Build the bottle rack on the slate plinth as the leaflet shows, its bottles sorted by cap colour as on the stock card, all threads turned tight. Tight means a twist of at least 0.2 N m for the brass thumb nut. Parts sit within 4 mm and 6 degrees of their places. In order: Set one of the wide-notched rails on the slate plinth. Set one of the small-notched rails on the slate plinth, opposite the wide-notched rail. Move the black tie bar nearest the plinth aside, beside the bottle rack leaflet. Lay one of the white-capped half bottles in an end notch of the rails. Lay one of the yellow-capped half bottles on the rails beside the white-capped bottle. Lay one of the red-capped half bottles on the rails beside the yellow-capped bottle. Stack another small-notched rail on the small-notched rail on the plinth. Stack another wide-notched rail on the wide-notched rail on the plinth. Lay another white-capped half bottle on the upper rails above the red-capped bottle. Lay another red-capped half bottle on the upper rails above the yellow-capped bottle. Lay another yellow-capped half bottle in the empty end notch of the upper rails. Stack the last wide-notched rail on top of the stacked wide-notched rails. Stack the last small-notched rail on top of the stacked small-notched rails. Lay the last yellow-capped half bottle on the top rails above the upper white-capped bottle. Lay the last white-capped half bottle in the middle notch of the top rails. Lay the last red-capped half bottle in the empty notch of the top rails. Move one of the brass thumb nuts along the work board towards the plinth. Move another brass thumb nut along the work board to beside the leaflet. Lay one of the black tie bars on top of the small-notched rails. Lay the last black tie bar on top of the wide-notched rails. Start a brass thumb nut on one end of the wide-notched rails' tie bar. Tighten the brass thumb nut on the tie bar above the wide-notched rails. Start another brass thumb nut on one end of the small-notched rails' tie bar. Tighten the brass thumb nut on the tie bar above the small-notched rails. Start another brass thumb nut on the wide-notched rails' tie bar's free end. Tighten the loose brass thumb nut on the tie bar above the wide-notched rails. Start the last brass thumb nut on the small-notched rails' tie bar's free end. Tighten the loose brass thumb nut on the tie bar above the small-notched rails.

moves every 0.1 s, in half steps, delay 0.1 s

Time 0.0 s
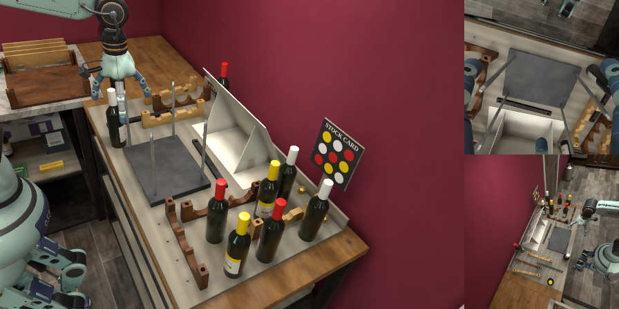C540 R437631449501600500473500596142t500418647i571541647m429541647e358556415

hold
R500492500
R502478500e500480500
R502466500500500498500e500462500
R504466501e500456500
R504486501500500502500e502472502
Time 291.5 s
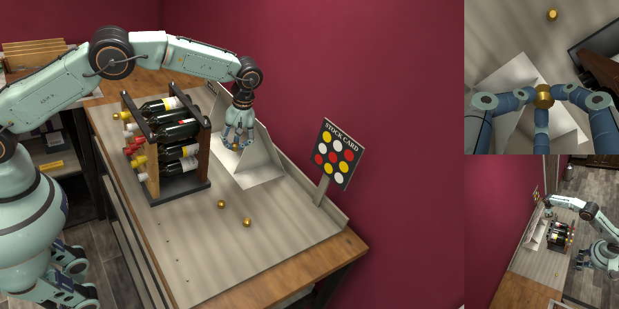C540 R520664463502600500413502550019t500484645i517510645m484509645e436587439

R458430572499468492500
R449438573499468494500
R439444571499466496500t500524486i466482475m532485477
R432450568498466498500
R426456565498468502500
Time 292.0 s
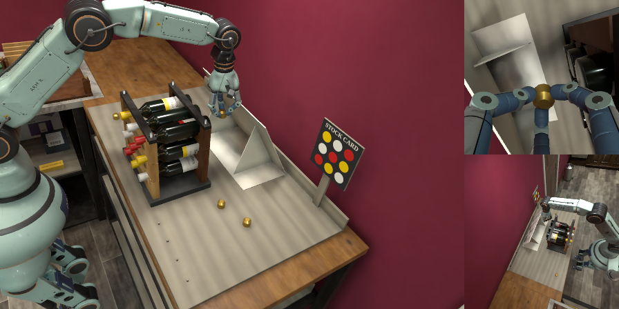C540 R503647484508600500402508518019t500484645i517510645m484509645e422574445

R420462564497468504500
R417468561499468504500
R413470558499468506500
R412472556499470508500
R412476556499472508500
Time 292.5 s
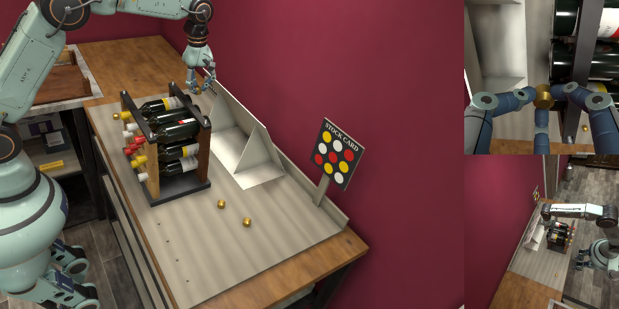C540 R482639498505600500401505491019t500484645i517510645m484509645e408566448

R414482555499474506500
R421488550499476506500
R446504534499484506500
R473518518501492504500
R493516507
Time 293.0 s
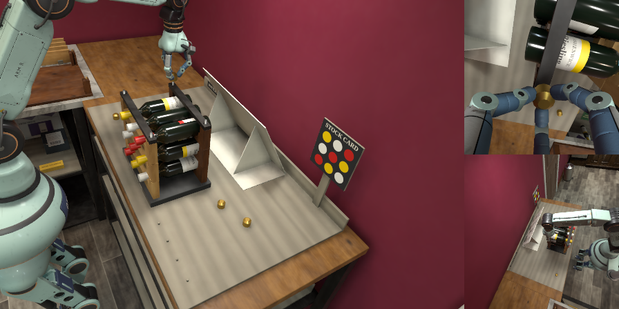C540 R465638509501600499404501474019t500484645i517510645m484509645e401563450

R498506502
Rt500523487i467482476m532486478
hold
R502500500
R504504501t501522487i467483476
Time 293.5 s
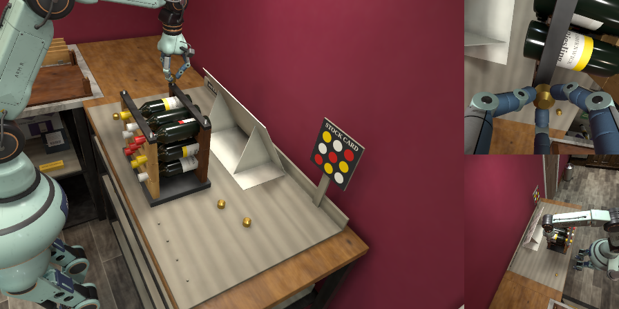C540 R465639509500600500404500473020t500485645i517510645m485510645e401563450

R504506503m531486478
R504498503t501521488i468483477m531486479
R502492502
R500498500
R500508500
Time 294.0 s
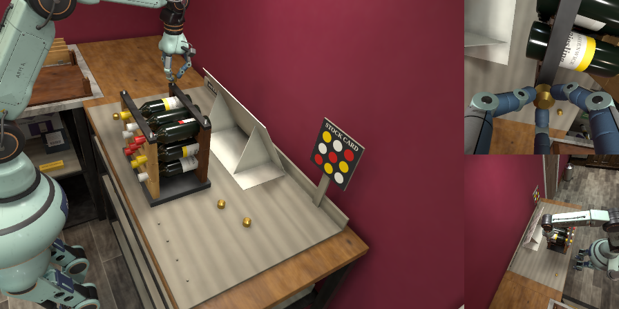C540 R465639510500600500404500473020t500485645i517510645m485510645e402564451

R500512500
R500512500t501520488i468484478m530487479
hold
hold
Rt501521488i467483476
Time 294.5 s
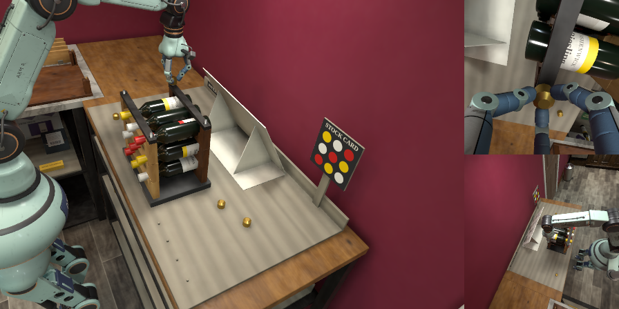C540 R465641510500600500404500473020t500485645i517510645m484510645e402564451

Rt501520488i468483477
R500498500500508500500
R500500500500544500500
R500502500500584500500
R500504500500604500500
R500504500498606500500
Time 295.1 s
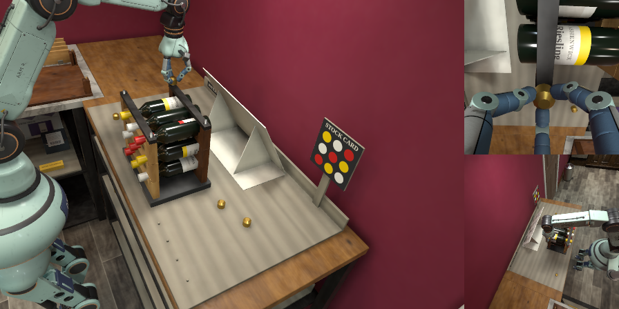C540 R465642509500600500401500516020t500484645i518509645m485510645e402564451

R498506502498606500500t501521488i467485477m530486479
R498504502500608500500
R500504502500608500500
R499504504500608500500t501521488i466485476
R499502504500608500500
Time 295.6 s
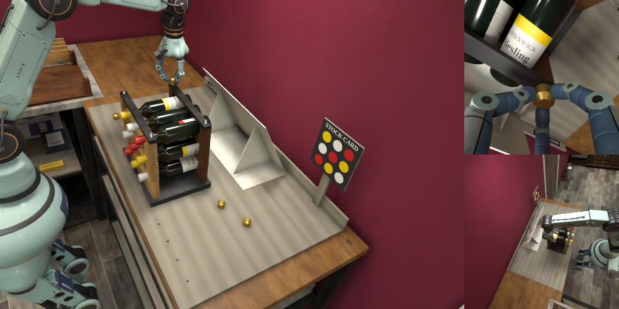C540 R465642509500600499460501591020t500484645i518509645m485510645e402564451

R499502504500608500500
R501502506500606500500
R501504506500608500500
R501502506500608500500
R503502507500606500500
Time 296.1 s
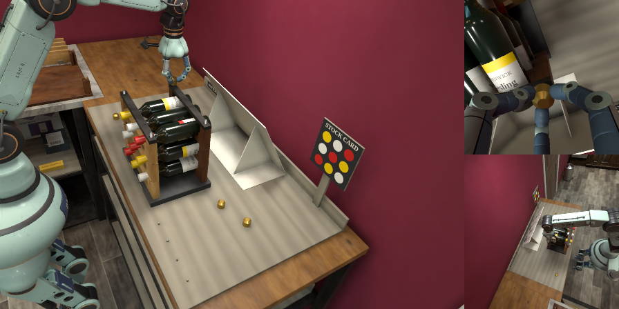C540 R465642509500600500555500583020t500484645i517509645m485509645e402564451

R503504507500608500500t501522488i465485475m530486480
R503504505500608498500
R505502505500606498500
R505502505500606500500t501522488i467486477m530487480
R506504503500608500500
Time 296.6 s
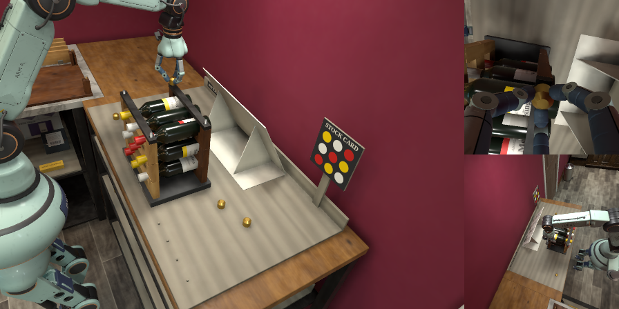C540 R464642509500600500599500489020t500483646i516509645m483508645e402564451

R506504503500608500500t501521488i469486478m530488480
R506502503500608498500t501521488m530489481
R506502501500608498500t501520489
R506502501500608500500t501520489
R506504501500608500500t501520489i469485477m530489481
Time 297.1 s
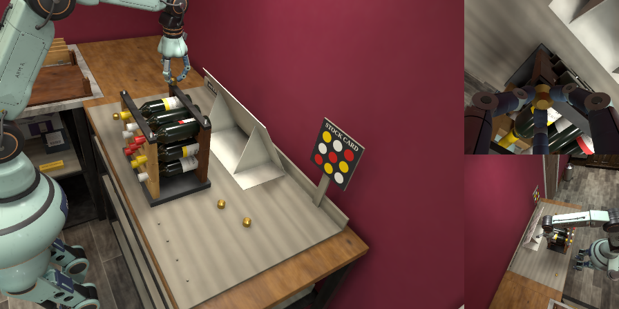C540 R464642510500600500553500415020t500483645i516510645m483508645e402564451

R504502501498608500500t501520489
R504502501498608500500
R504504499500610500500
R502502498500602500500t501520489i470484479m531489480
R502502498498562500500
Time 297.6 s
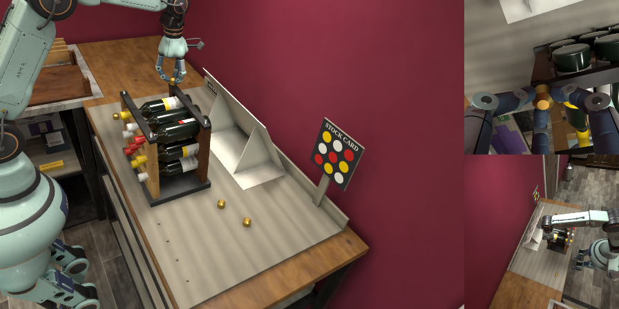C540 R465642510500600500457500410020t500484645i515510645m483508645e402564451

hold
hold
R502502498500500500500
hold
R500500500t501519489i471484479m531490481
